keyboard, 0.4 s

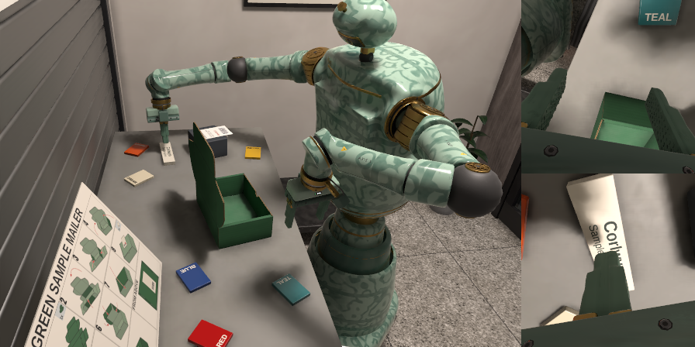R -315 733 1367, 7 98 -20, 95 -1 30, 0. L 135 626 797, -6 99 16, -92 1 -40, 75. Base. Camera 790, 2 53 85, 100 -5 0

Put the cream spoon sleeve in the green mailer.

R> d4 f17 s7 z67
